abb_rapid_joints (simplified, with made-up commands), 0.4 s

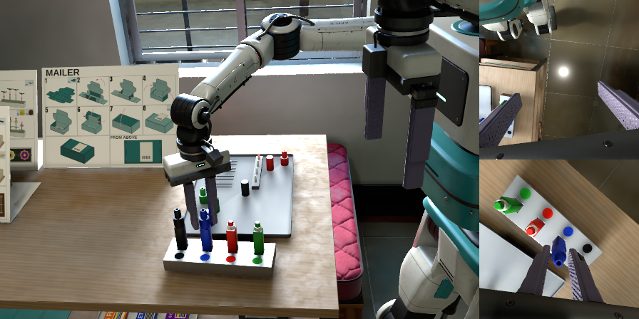R joints 93 17 -107 63 -80 77 -60, 575 -120 892, 0 0 -100, 97 25 0, 30. L joints 153 48 -113 115 -43 99 -118, 310 208 1200, 0 0 -100, 0 100 0, 128. Torso joints 382. Base. Camera 599 831 1591, -10 -86 -51, -99 16 -7
T_ROB_R: MoveAbsJ [92.7,16.7,-106.8,62.9,-80.3,77.1,-59.6], v10, fine, tool0;
T_ROB_R: g_MoveTo 30.4;
T_ROB_L: MoveAbsJ [152.7,48.2,-112.6,114.5,-43.3,98.6,-118.4], v10, fine, tool0;
T_ROB_L: g_MoveTo 128.0;
Set_torso [382.3];
Set_base [0.0,0.0,0.0];

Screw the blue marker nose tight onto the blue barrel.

T_ROB_R: MoveAbsJ [91.3,17.1,-104.1,63.0,-82.7,78.4,-110.1], v30, fine, tool0;
